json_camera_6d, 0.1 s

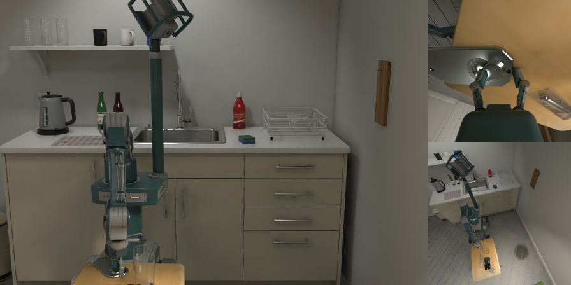R -334 445 1736, -6 96 28, 59 26 -76, 44. Base. Camera 810, 0 -98 -21
{"arm": {"position": [-0.334, 0.445, 1.736], "rotation": [0.805, -0.120, 0.581, 0.590, 0.264, -0.763], "gripper": 0.044}, "base": [0.000, 0.000, 0.000]}

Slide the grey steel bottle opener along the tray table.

{"arm": {"position": [-0.336, 0.447, 1.736], "rotation": [0.818, -0.114, 0.563, 0.571, 0.282, -0.772], "gripper": 0.035}, "base": [0.000, 0.000, 0.000]}
